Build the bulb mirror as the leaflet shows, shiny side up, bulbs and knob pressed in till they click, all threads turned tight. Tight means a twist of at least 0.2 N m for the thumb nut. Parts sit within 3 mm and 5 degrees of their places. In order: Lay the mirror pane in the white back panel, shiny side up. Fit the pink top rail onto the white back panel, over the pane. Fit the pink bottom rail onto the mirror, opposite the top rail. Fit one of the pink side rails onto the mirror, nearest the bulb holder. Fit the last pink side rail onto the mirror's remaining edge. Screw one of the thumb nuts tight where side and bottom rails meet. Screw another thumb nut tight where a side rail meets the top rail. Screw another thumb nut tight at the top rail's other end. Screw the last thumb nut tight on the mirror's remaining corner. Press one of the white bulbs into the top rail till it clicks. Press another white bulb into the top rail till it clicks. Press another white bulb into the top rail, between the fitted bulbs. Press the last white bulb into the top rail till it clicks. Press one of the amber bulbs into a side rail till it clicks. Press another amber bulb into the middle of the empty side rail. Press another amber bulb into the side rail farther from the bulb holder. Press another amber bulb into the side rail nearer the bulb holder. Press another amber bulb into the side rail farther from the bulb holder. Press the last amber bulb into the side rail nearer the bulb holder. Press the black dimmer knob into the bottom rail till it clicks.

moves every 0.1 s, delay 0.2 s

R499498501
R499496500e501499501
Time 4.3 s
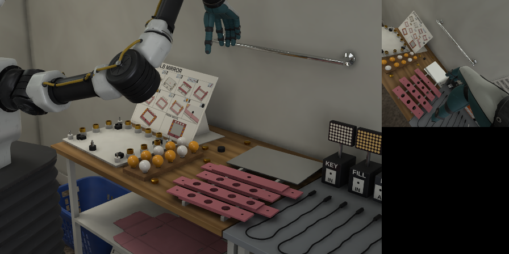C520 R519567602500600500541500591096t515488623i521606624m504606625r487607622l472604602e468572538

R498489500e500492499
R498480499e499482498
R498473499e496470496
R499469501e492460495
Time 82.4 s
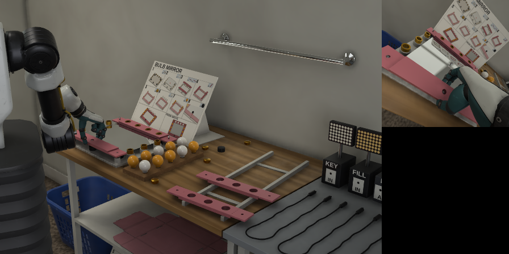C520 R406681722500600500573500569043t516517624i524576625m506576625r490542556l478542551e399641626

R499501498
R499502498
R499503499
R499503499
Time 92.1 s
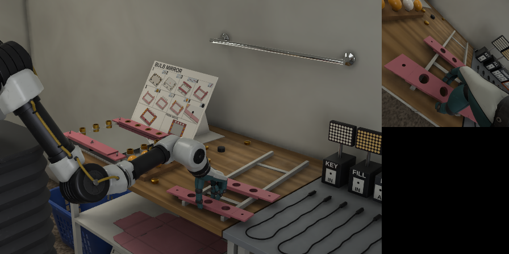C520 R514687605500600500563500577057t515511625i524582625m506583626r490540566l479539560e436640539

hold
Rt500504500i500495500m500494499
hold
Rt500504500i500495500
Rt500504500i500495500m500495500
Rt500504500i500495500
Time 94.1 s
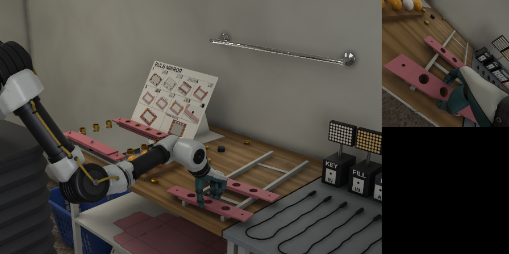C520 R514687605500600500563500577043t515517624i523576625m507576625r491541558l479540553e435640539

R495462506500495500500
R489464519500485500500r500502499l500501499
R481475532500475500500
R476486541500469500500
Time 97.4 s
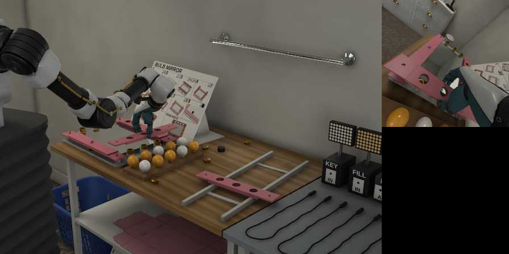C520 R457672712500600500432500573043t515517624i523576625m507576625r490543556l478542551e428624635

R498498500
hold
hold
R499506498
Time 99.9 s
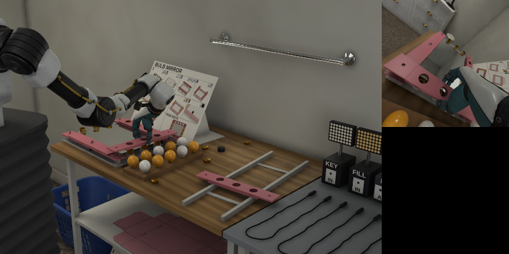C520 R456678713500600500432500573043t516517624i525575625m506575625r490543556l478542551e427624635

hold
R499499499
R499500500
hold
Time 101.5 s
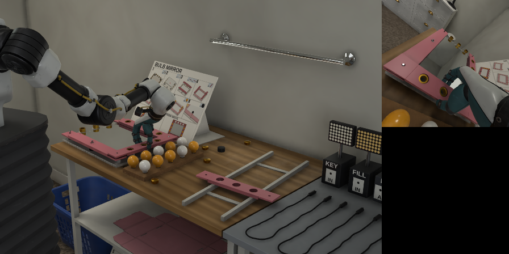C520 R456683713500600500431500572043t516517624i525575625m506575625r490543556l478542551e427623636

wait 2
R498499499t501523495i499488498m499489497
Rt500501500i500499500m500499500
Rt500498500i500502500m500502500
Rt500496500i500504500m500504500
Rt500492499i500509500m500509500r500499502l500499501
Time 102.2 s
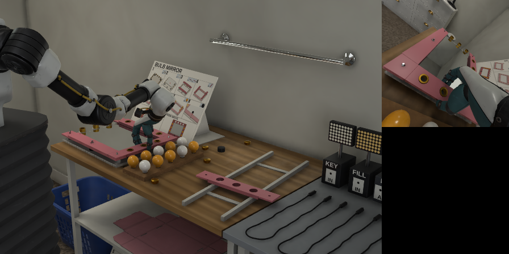C520 R456684714500600500431500572047t516514625i525576625m506576625r490543556l478542551e427623637

Rt500493499i499508500r500497503l501497503
Rt500497500i499503500m500503500r500499505l501498505
Rt499502500r500499503
Ri500498500r500501505
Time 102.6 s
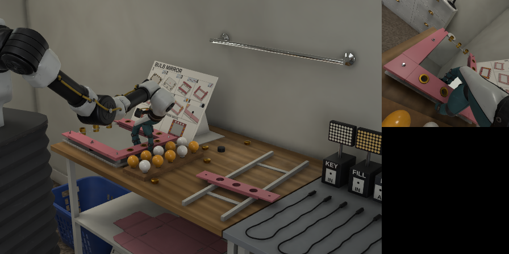C520 R456684713500600500431500572062t516508624i524585625m506584625r490541559l479539554e427623637

Rr500499505l500501503
Rr500499505
Rl500500502
Rl500500501
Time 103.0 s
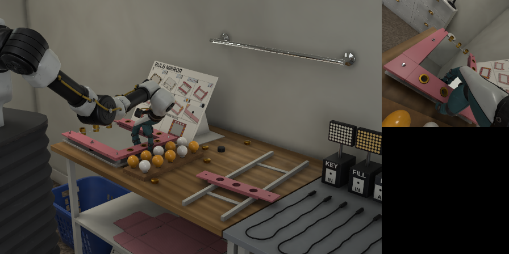C520 R456684713500600500431500572058t515510624i524583625m506583625r490541564l479540557e427623636

R499497500
R499492500l500500501
R500485498500501500500
R506474493500504500500
R513467484500508500500
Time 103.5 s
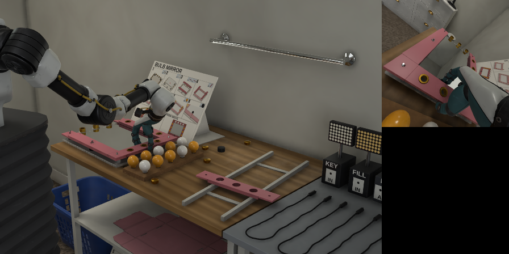C520 R456683714500600500431500572057t515510624i524583625m506583625r490540566l478540559e427623637

R527474470500514500500
R539488457500521500500
R547497451500525500500
R549499449500526500500
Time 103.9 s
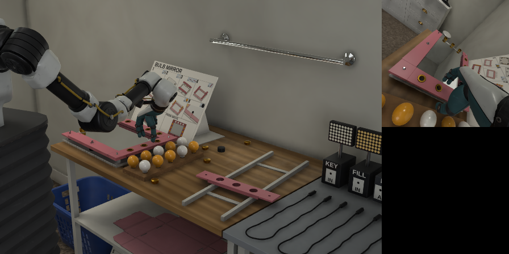C520 R464673706500600500442500582057t515510624i524583625m506583625r490540566l478540559e433630623

R549499450500525500500
R547499451500525500500
R548498450500526500500
R547498450500525500500
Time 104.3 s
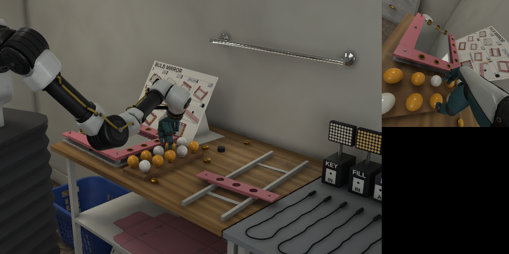C520 R482673688500600500470500595057t515510624i524583625m506583625r490540566l478540559e441632605

R548498450500525500500
R548499451500525500500
R547499451500526500500
R548499451500526500500
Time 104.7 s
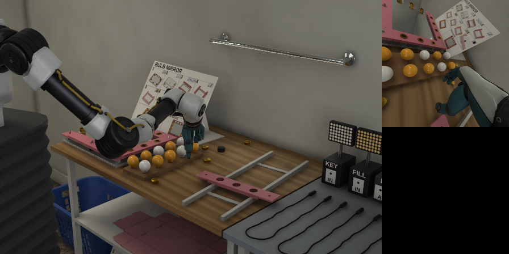C520 R505672666500600500510500600057t515510624i524583625m506583625r490540566l478540559e453624579

R547498451500525499500
R547499451499525499500
R541500457499522499500
R533500466500518500500
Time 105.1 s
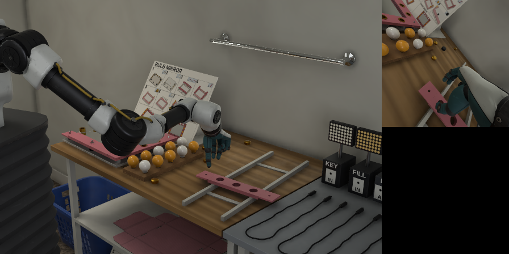C520 R525673646500600501544499590057t515510624i524583625m506583625r490540566l478540559e458615567

R521501478500512500500
R511502487500507499500
R503502495
hold
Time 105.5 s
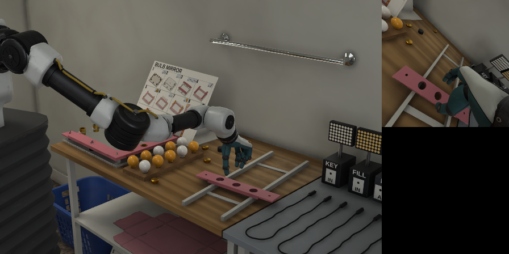C520 R537673634499600501563500578057t515510624i524583625m506583625r490540566l478540559e460612566

hold
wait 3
R499498501
hold
hold
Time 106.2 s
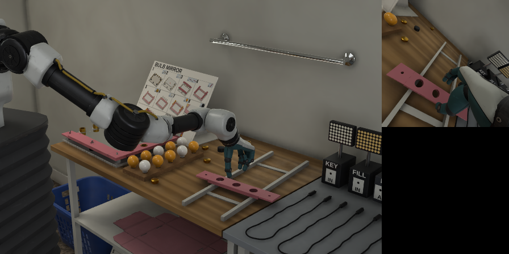C520 R538674633500600501564499577057t515510624i524583625m506583625r490540566l478540559e459612566

hold
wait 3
R500511501499500501500
R500523502
R499527503
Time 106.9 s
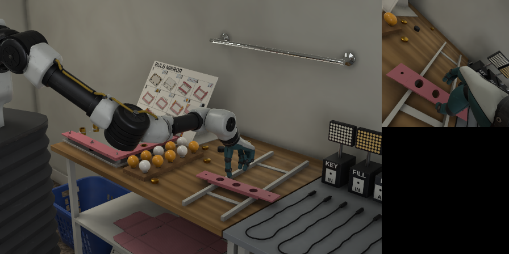C520 R538674633501600501564499577057t515510624i524583625m506583625r490540566l478540559e459612566

R499521502
R498515501
R498511500
hold
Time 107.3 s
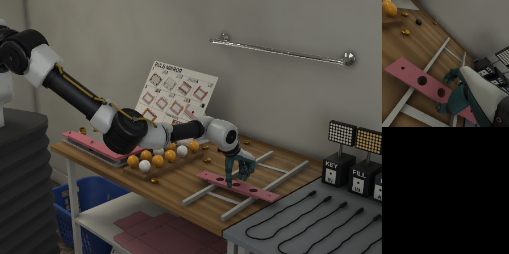C520 R538686634499600500564501577057t515510624i524583625m506583625r490540566l478540559e457619574

hold
R498498500
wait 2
Rt500506500i500495500m500495500
hold
Ri500495500m500495500
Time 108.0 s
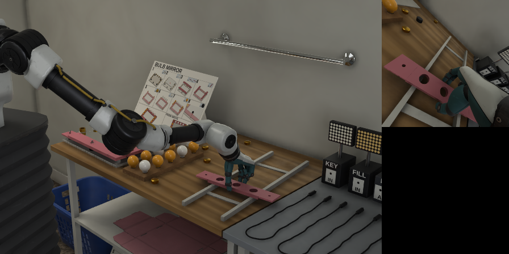C520 R538687634500600500564501577057t515511624i524583625m506583625r490540566l478540559e456619576

Rt500504500i500495500m500495500
Rt500499500i500498500m500495500
Rt501515498i499493499m500493498r500500499l501500499
Rt503532493i498486497m499487496r500500497l501500498
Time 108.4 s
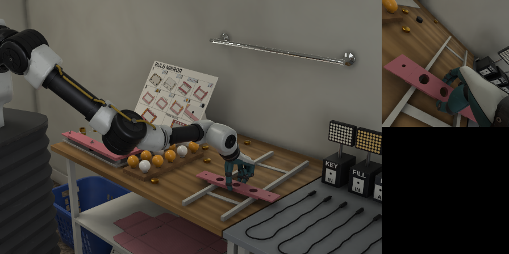C520 R538687634500600500564501577047t515515624i524577626m506577625r490540566l478540559e456619576

Rt504545485i498479495m499481493
Rt504543485r500500497l501500497
Rt504544484i498477494m500478493r500500497
Rr500500497l500500498
Rt504543484r500500497l500500498
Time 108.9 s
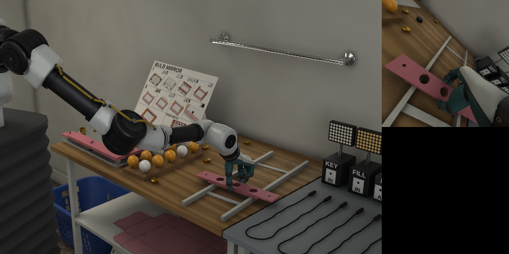C520 R538687634499600500564501577044t515518624i524576625m506576625r490540563l479540556e456619576

hold
R499497500r500500497l500501498
R499493500
R499486499r500501498l500501498
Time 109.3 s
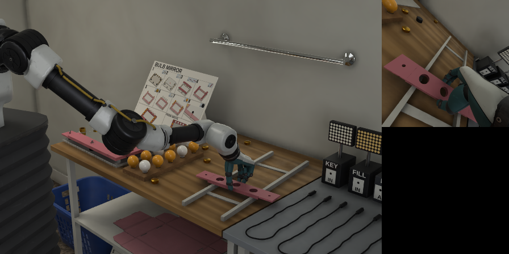C520 R538687634499600500564501577043t515518624i524576625m507576625r490540560l479540554e456619576

R498474499
R494465499
R479465498500497500500t505543484m498478492r499501499l500501499
R464471497500494500500
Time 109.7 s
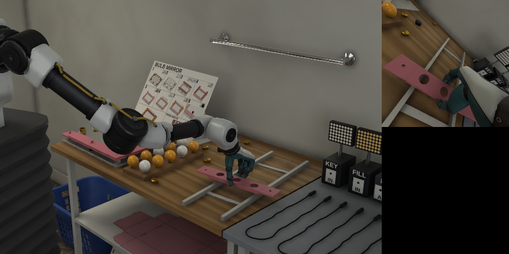C520 R538679634500600500564500577043t514518624i524576625m507576625r491541558l479541552e458615569

R454482497500492500500
R453492497500492500500r500501499
R463498498500494501500
R475498499500496501500
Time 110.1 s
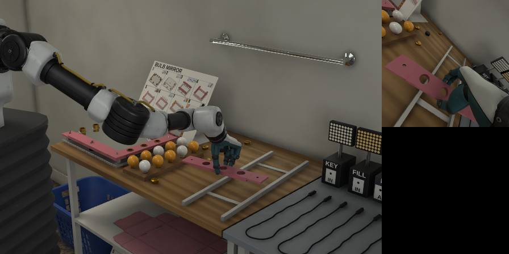C520 R525671633501600500558500582043t515518624i523576625m506576625r490541557l478542551e460604555

R488498501
hold
hold
hold
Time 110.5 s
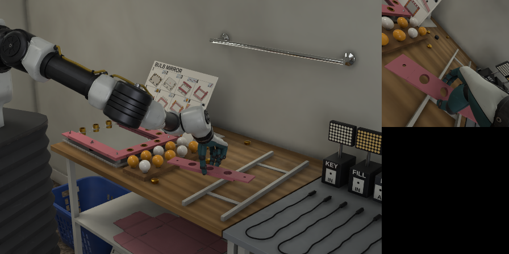C520 R516672633500600500554500584043t515518624i523576625m506576625r490542556l478542551e463592549

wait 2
B500501505
B500502514
R498498500 B500502524
B500503534
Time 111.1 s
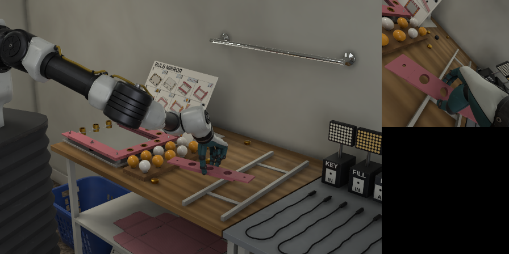C520 R516672634500600500553500585043t515518624i523576625m506576625r490542556l478542551e463592551

B500505544
B501506554
B501507562
B500507569
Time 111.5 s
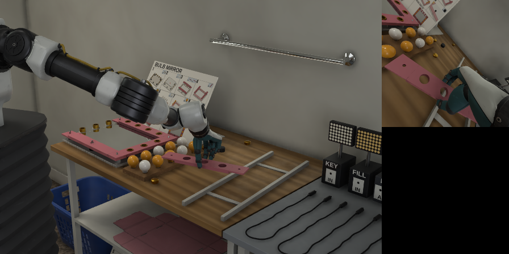C520 R510672652500600500543500590043t515518624i523576625m506576625r490542556l478542551e467592566

B500508574
B500509578
B500509582
B500509584
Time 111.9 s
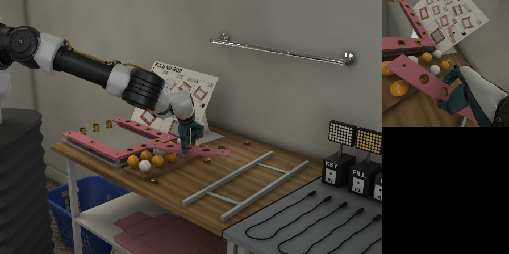C520 R496672681500600499527501596043t515518624i523576625m506576625r490542556l478542551e469592586

B500509583
B500509580
B500508578
B500508574
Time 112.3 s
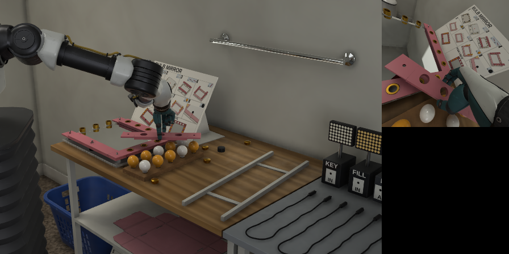C520 R465672719500600499500501600043t515518624i523576625m506576625r490542556l478542551e464592623

B500507568
B500507561
B500506553
B500505545
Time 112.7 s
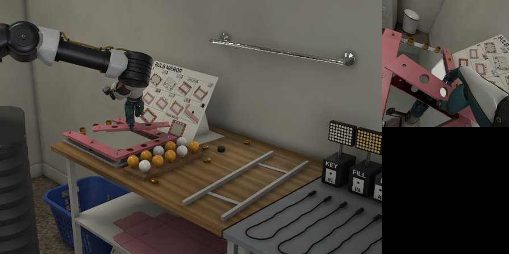C520 R439672740500600499481501598043t515518624i523576625m506576625r490542556l478542551e457592642

B500503535
B500502525
B500501514
hold
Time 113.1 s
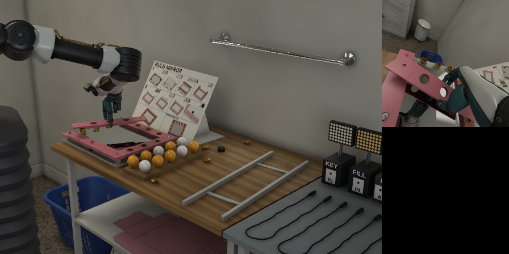C520 R417672751500600499468501595043t515518624i523576625m506576625r490542556l478542551e449592657

Rt504543484r500501499
hold
hold
hold
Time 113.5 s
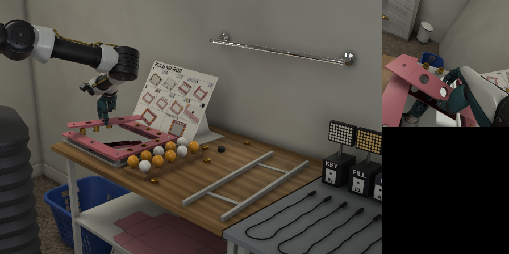C520 R413672753500600499466501594043t515518624i523576625m506576625r490542556l478542551e447592660

R496498506500497500500
R492498513500493500500
R486499521500488500500
R482499526500484500500
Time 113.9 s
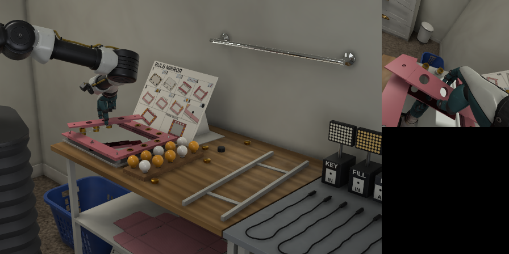C520 R413672755500600500462500592043t514518624i523576625m506576625r490543556l478542551e444599660

R479500530501483500500
R479501531501482500500
R480504531501482499500
R483505523501486500500
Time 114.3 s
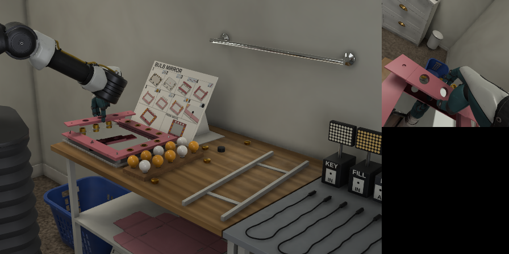C520 R406673767500600500443500582043t514518624i523576625m506576625r490543556l478542551e428615669

R489506512501492500500
R497503503
hold
hold
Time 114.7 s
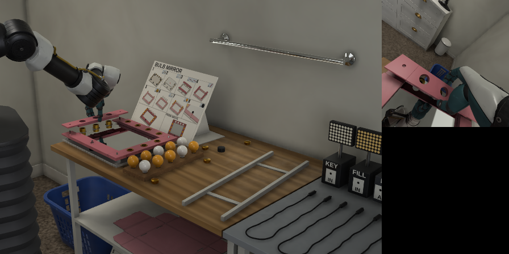C520 R401676773500600500432500573043t514518624i523576625m506576625r490543556l478542551e417618677

hold
hold
hold
hold
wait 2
